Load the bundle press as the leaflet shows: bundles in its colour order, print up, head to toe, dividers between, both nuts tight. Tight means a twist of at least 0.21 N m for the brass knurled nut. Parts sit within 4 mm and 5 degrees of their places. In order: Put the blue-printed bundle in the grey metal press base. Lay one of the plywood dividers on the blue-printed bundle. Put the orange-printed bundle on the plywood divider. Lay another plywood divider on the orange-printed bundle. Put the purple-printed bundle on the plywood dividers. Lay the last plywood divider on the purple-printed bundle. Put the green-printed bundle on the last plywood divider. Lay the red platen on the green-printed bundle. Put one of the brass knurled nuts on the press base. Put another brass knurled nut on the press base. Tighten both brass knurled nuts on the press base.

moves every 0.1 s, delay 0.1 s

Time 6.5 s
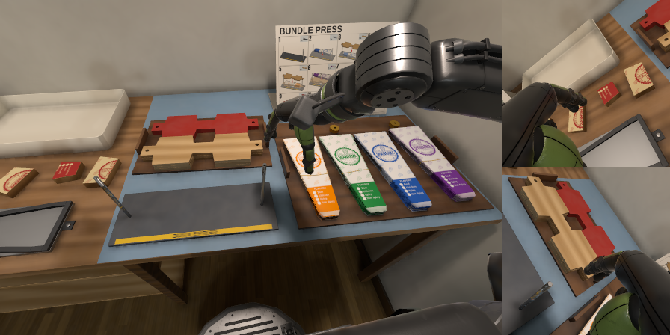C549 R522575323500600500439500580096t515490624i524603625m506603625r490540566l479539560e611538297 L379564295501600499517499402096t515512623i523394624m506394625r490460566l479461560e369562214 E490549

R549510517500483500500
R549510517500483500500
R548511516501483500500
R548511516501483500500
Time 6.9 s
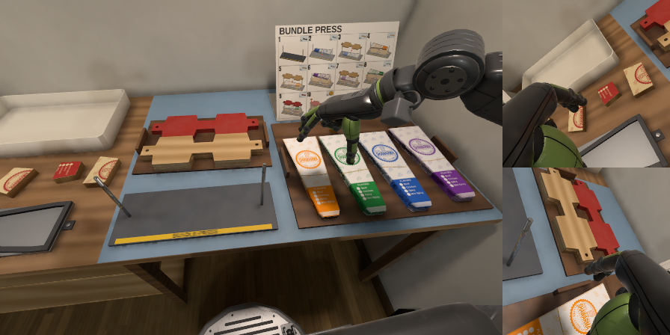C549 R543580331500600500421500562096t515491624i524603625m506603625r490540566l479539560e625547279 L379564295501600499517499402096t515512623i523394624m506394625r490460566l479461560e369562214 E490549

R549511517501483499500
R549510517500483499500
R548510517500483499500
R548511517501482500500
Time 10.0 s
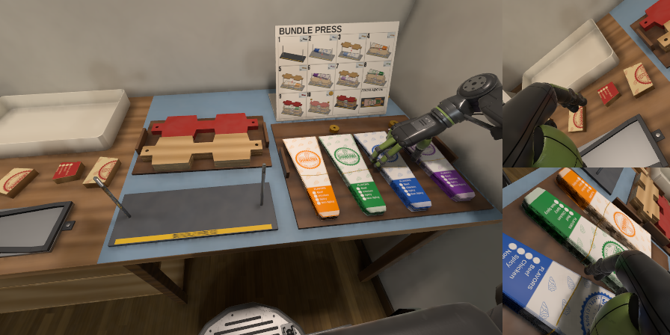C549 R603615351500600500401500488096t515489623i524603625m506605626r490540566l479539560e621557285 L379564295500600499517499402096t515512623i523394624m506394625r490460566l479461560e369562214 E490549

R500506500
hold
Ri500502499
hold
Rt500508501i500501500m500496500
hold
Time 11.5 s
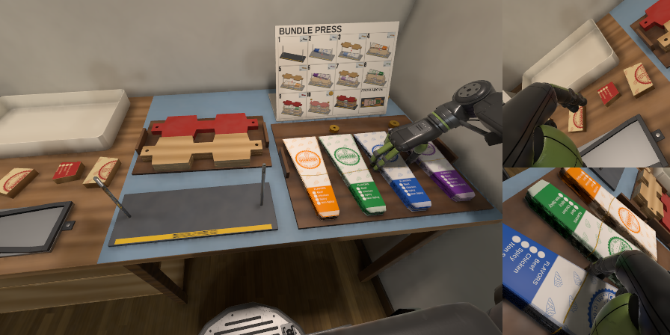C549 R603617351500600500401500488081t515503625i524599626m506599625r490540564l478539558e621558285 L379564295500600499517499402096t515512623i523394624m506394625r490460566l479461560e369562214 E490549

R499492499t501533496i499487502m500480499r500500497l501501497
R498483499500501500500e503491498
R492471498500503500500r500500497
R485462495500505500500r500501497l500500498
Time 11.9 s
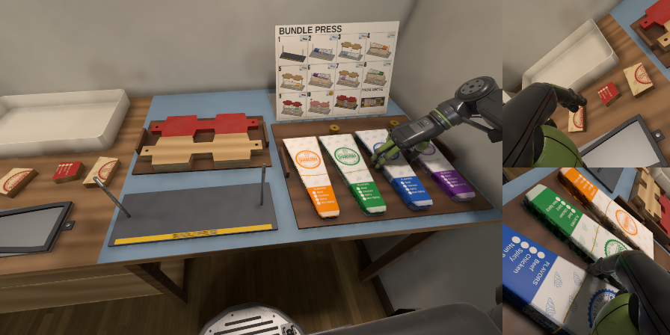C549 R603614351500600500401500488078t516504625i523597627m506597625r490540561l479540555e622556284 L379563295500600499517499402096t515512623i523394624m506394625r490460566l479461560e369561213 E490549

R473459492500508501500 L499499499
R463463490500512501500i500488502r500501497l500501498
R457467489500514500500
R454471487500515500500
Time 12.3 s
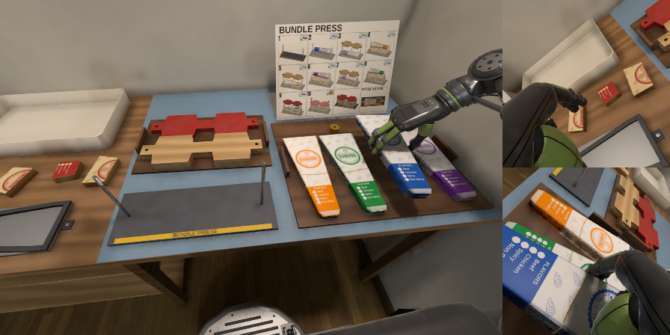C549 R589596348500600500400500503078t515505625i524597627m506597625r490541558l479541553e626551276 L378563295500600499517499402096t515512623i523394624m506394625r490460566l479461560e368561214 E490549

R452473487500516501500r500501499l500501499
R452473487500516501500
R453473487499516501500
R453473487499516501500r499501499e498492504
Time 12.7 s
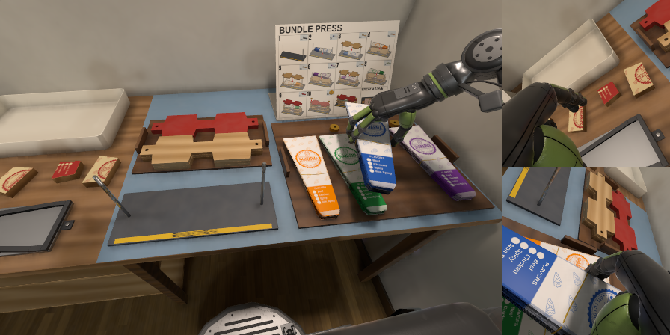C549 R571585343501600501403501524078t515504625i524597627m506597625r490542557l478542551e628550274 L378563295500600499517499402096t515512623i523394624m506394625r490460566l479461560e369561214 E490549

R453473488500516501500e496489508
R453473488500516501500
R452475487499516501500
R451477487500517501500
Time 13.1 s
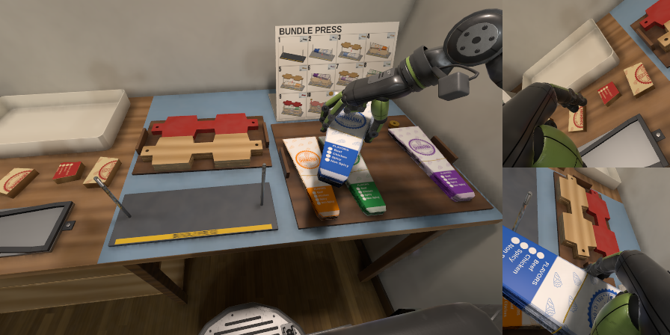C549 R551575337501600501412500547078t515504625i524597627m506597625r489542556l478542551e626547278 L378564295500600499517499402096t515512623i523394624m506394625r490460566l479461560e369562214 E490549

R450482486500517500500
R448487486499517500500
R447492486499518501500e466475535
R447496486500518501500e459473535
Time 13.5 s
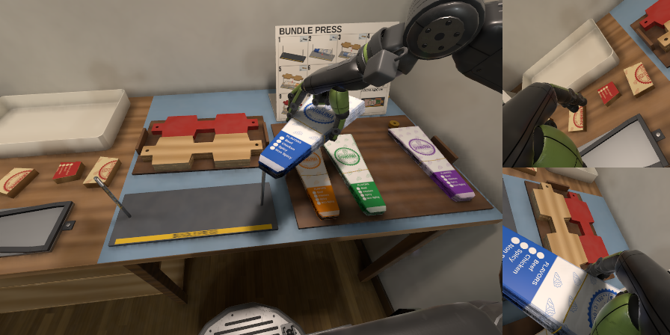C549 R526566331501600501428500570078t515505625i524597627m506597625r489542556l478542551e612537295 L378564295500600499517499402096t515512623i523394624m506394625r490460566l479461560e369562214 E490549

R448498486500518500500
R448499486500519500500
R447499486500519500500t502532496i499489501m499481499
R447499485500518500500
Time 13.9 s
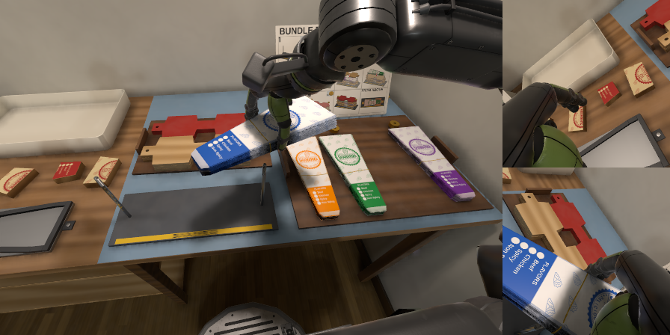C549 R503566324501600501450500587078t515505625i524597627m506597625r489542556l478542551e588526309 L379564295500600499517499402096t515512623i523394624m506394625r490460566l479461560e369562214 E490549

R448499485500518500500e428474514
R449501486500518500500e427477506
R451509486500517501500
R456520487501515501500
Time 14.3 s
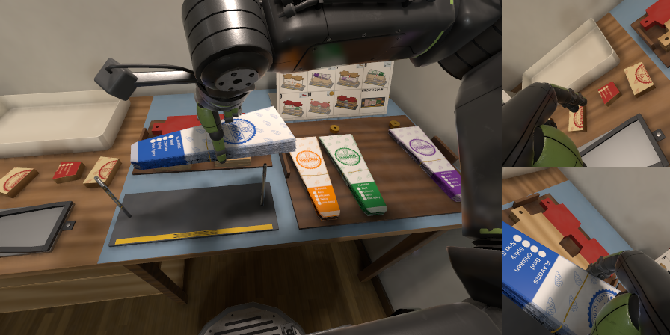C549 R480567318502600500476500597077t516505625i523596626m506597625r489542556l478542551e557517313 L379564295501600499517499402096t515512623i523394624m506394625r490460566l479461560e369562214 E490549

R470534492501511500500
R485547496500506500500
R496553498e483524507
R500554499e488525507
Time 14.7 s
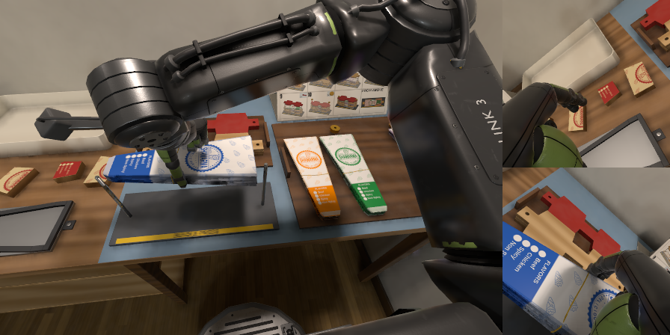C549 R469581315502600501489500599077t516505625i523597626m506597625r489542556l478542551e544522315 L379564295501600499517499402096t515512623i523394624m506394625r490460566l479461560e370561214 E490549

R502553500t500532496i501490502m500480499r500501500e489526506
R501551499
R501540499
R501527499
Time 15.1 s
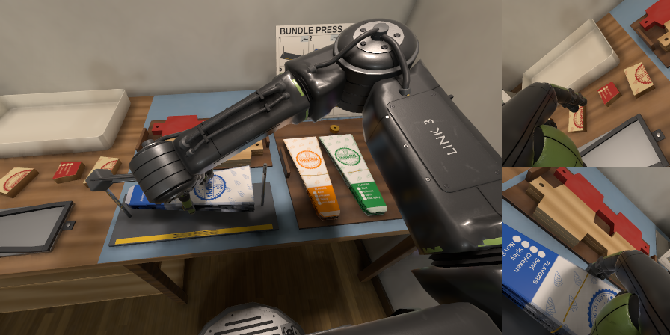C549 R468605315502600500489500599077t516505625i524597626m506597625r490543556l478542551e539534318 L379564295501600499517499402096t515512623i523394624m506394625r490460566l479461560e369562214 E490549

R502513499
hold
hold
hold
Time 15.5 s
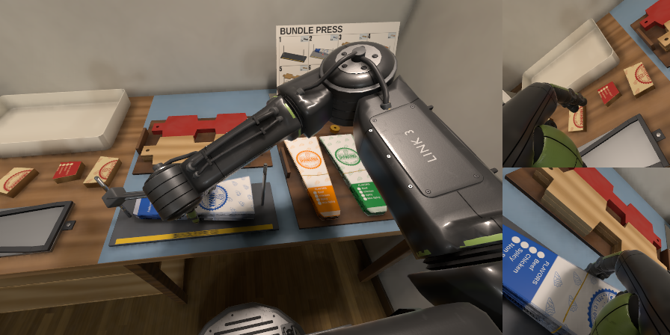C549 R468612315501600500489500599078t516505625i524597626m506597625r490543556l478542551e538539318 L379564295501600499517499402096t515512623i523394624m506394625r490460566l479461560e369562214 E490549

hold
R501498500500501500500
R502498500
hold
hold
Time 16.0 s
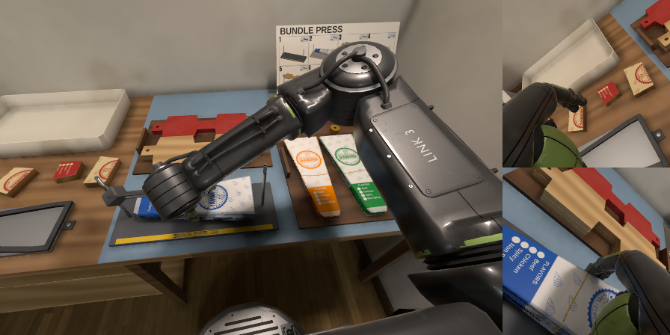C549 R468612315501600500490500599078t516505625i524597626m506597625r490543556l478542551e539539318 L379564295501600499517499402096t515512623i523394624m506394625r490460566l479461560e369562214 E490549

hold
R503504496500499501500 Lt500489501i501515501m500512500
R504509494
R503509495500499501500 Lt500487501i500513500m500512500
R502507497500500501500 Lt500488500i500510500m500512500
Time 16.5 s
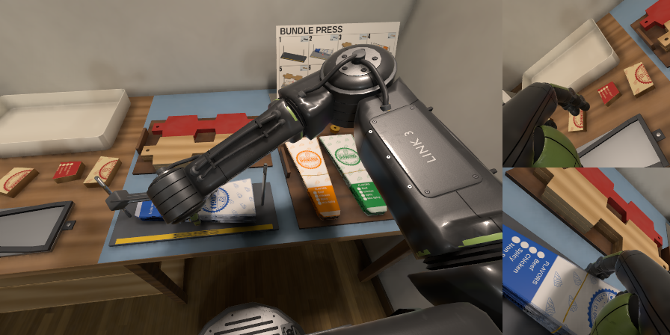C549 R469614314500600500489500599078t516505625i524597626m506597625r490543556l478542551e539540319 L379564295501600499517499402084t515504624i524407626m506403625r490460566l479461560e369562214 E490549

Lt500489500i500505500m500511500
R501500499 Lt500495500i500505500m500505500
Lt499500500i500500499
Lt500494500i500504500m500503500r500500499l500500499
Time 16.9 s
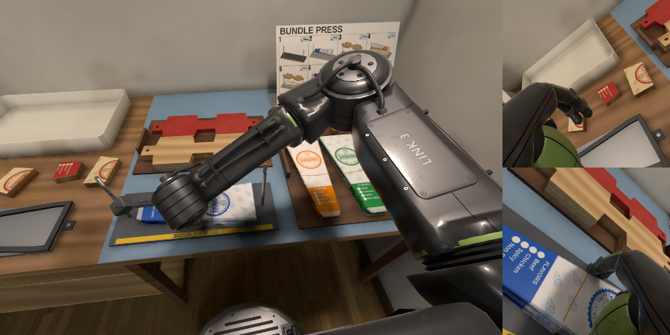C549 R469616313500600500489500599078t516505625i524597626m506597625r490543556l478542551e539541319 L379564295501600499517499402062t515492624i524416625m506414625r490460566l479461560e369562214 E490549

Lt500498500i500501500m500502500r500499500
Lt501493500i500504501m500504500r500500499
L502498499t500501500i500499500m501500500r500500501
L503497499
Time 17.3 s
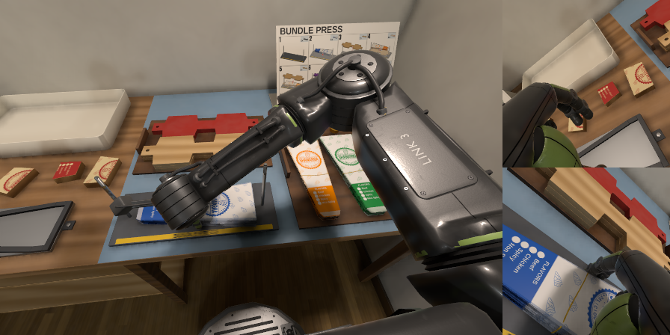C549 R469616313500600500489500599078t516505625i524597626m506597625r490543556l478542551e539541319 L379564295501600499517499402055t515488624i524418626m506417625r490460565l479461559e369562214 E490549

Lm500499500l500500501
hold
L501499499
hold
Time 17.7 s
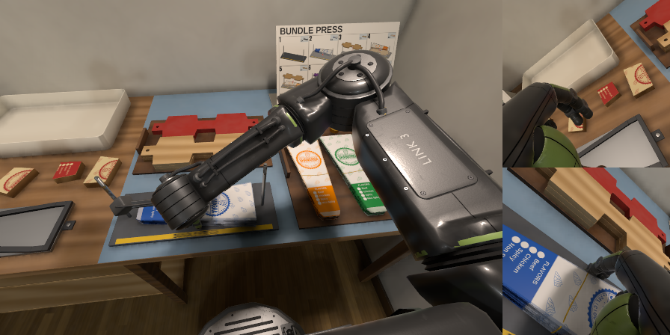C549 R469616313500600500489500599078t516505625i524597626m506597625r490543556l478542551e539541319 L379564294501600499517499402058t515490624i524417625m506417625r490460566l478461560e369561214 E490549

Rt500516500i500495501m500490501
R501500500t501500500i500499500m500499500
Rt500498500i500502500m500502500
R501500499t500497500i500504500m500504500
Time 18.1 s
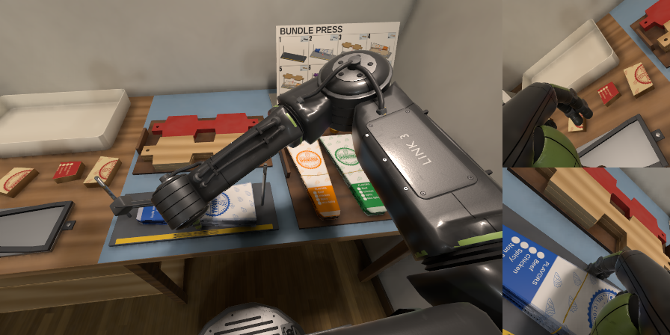C549 R469616313500600500489500599081t516502625i524597626m506598626r490543556l478542551e539542319 L379564294501600499517499402058t515490624i524417625m506417625r490460566l478461560e369561214 E490549

R501498499t500488499i500505499m500508500r500499502l500499501
R501494499t500487499i499505499m500507500r500500504l500500503
R501488499t499491499m500503500r500499504l500499504
R501483499t499498500m500498500e502489499
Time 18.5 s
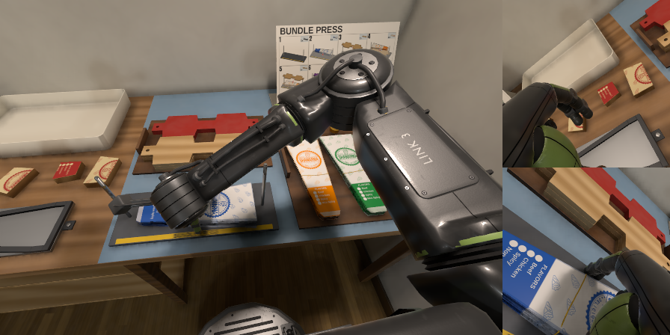C549 R469615313500600500489500599096t516490624i524603625m506606626r490542559l478541553e539541319 L379564294501600499517499402058t515490624i524417625m506417625r490460566l478461560e369561214 E490549

R503479506500502500500i500501500r501497504l501497504e504484498
R506475517500506500500i500498501r500498504l501498503
R507479519500507500500r500499505l501499503
R504490510r500500502 Le500507504
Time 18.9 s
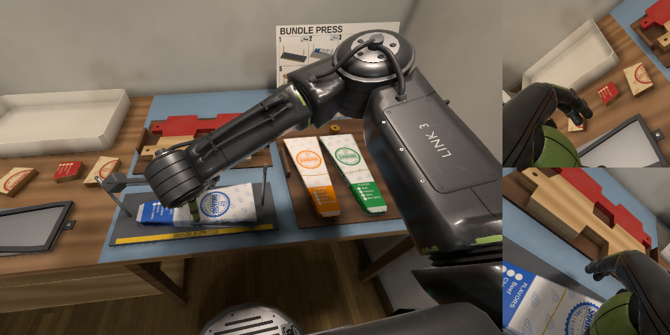C549 R471606318500600500495500600096t515490623i524605625m506604626r490540564l478539558e542535318 L379564294501600499517499402058t515490624i524417625m506417625r490460566l478461560e369561214 E490549

Rt500501500r500500502l500500502 Le501511510
Le501513510
L501499499e502513513
R502499503500501501500 L502500500e502513512
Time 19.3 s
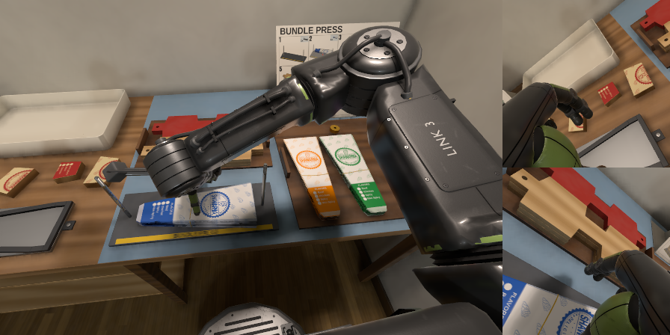C549 R471605319500600500496500600096t515490623i524603625m506604626r490540566l478539560e543534318 L379563294501600499517499402058t515490624i524417625m506417625r490460567l478461560e370564217 E490549

R508495522500508501500 L509501506e500504507
R514494540500515500500 L517504513e498493502
R515494540500516500500 L524506518500501500500e497481499
R515495532500514500500 L526508520e497478500
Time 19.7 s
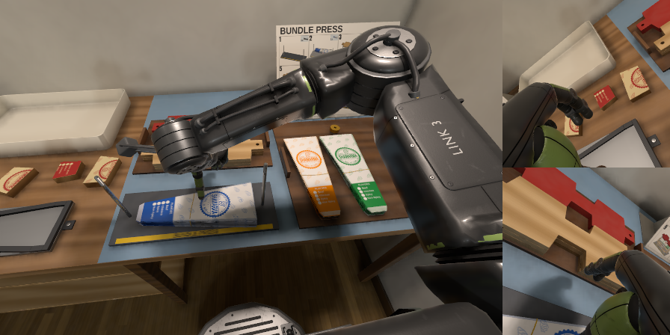C549 R475603333499600500514500599096t515491624i524603625m506604626r490540566l478539560e547534319 L385566299500600499517499401058t515490624i524417625m506417625r490460567l478461560e369563220 E490549

R516497526500513500500 L527510521e499497515
R521496523500515500500 L533511526
R527495520501518500500 L540513532501502500500
R533496512500519500500 L543514534
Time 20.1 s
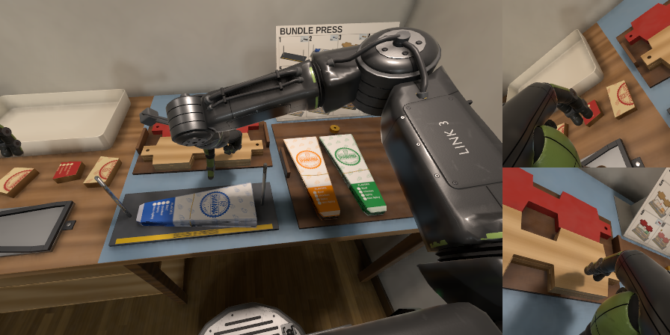C549 R482602342500600500533500594096t515491624i524603625m506604626r490540566l478539560e549535319 L397571309501600499516499401058t515490624i524417625m506417625r490460567l478461560e370564229 E490549

R536496505500519500500 L543514533500501500500
R537495501500519500500e518496499 L543514531500501500500
R538495500500519500500 L542514531501501500500
R538495499500519499500e519495498 L542515532501501500500
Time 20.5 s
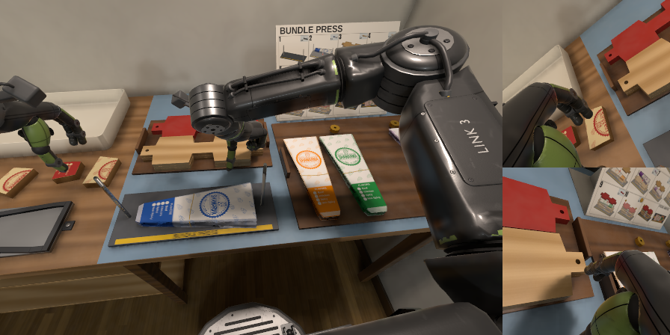C549 R499600345499600500562500579096t515491623i524603625m506604626r490540566l478539560e559534319 L417578325500600499514499401058t515490624i524417625m506417625r490460567l478461560e379574256 E490549

R538496500500519499500e517488496 L542515533501502500500
R538496500500519500500e518488495 L541515533
R538496500500519500500e519489494 L541514532501501500500
R538496500499519500500e518488493 L542514532
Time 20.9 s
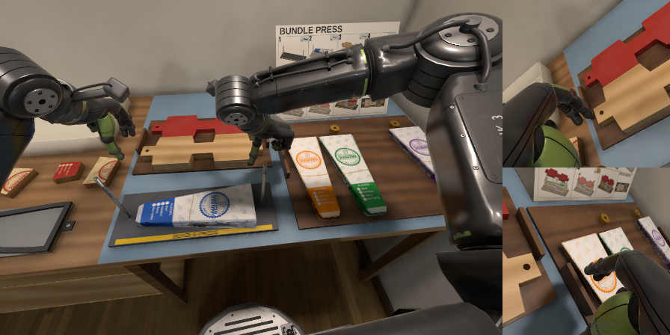C549 R514599345499600500579500561096t515491623i524603625m506604626r490540566l478539560e566530317 L433585338500600499512499401058t515490624i524417625m506417625r490460567l478461560e388577268 E490549

R538495500499519500500e520491493 L542514533501502501500
R538495500500519500500 L542515533
R537496501500519499500e520495493 L541515532501501500500
R537498500499518499500e516492492 L540517531501501500500
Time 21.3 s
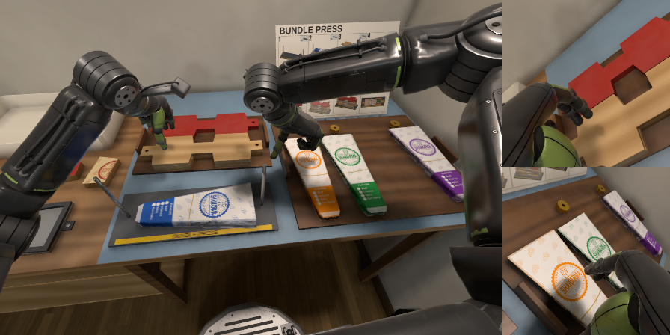C549 R530597346499600500594500535096t515491623i524603625m506604626r490540566l478539560e575527314 L451591353499600499510499400058t515490624i524417625m506417625r490460567l478461560e402579281 E490549

R534501500500517500500e517496493 L536519529
R526507500500513500500 L525519520501501499500
R516511500500509500500 L514517511
R507508499 L505512504
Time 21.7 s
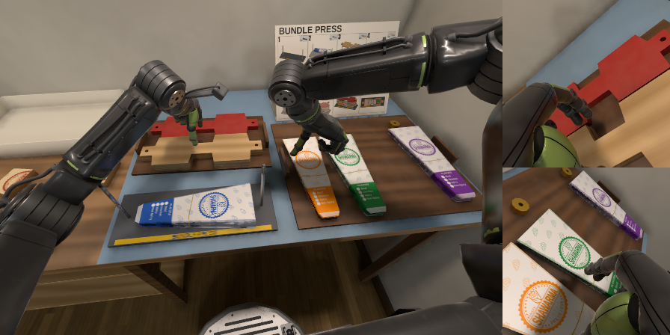C549 R544600347499600500599501512096t515491623i524603625m506604626r490540566l478539560e583527312 L464599364500600501508501400058t515490624i524417625m506417625r490460567l478461560e416580289 E490549

R501503501500501499500 L503512500499501500500
R497499502500499500500 L496498502500500500500 B500500500
R497498502 L496497502
hold
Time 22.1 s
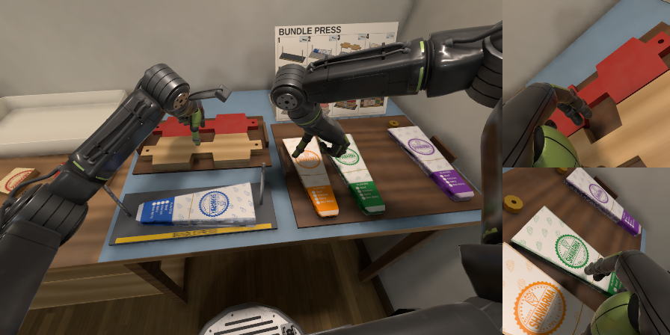C549 R544601347499600501599501512096t515491623i524603625m506604626r490540566l478539560e582527313 L465599365500600502508502400058t515490624i524417625m506417625r490460567l478461560e416581290 E490549

hold
hold
L499500501e497495501
R498500501 L499500501500500500500e494491501
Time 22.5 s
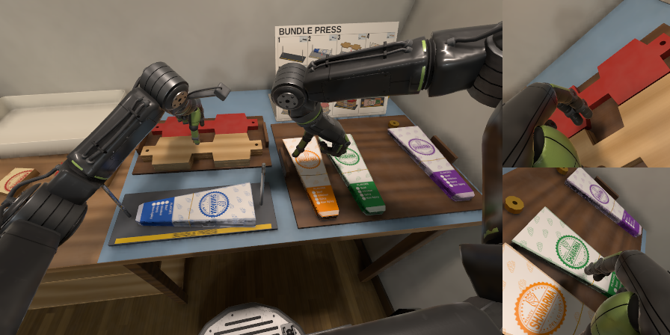C549 R544601347499600501599501512096t515491623i524603625m506604626r490540566l478539560e583527312 L465599365500600502508502400058t515490624i524417625m506417625r490460567l478461560e416581290 E490549

Le493489501
Le493490500
hold
hold
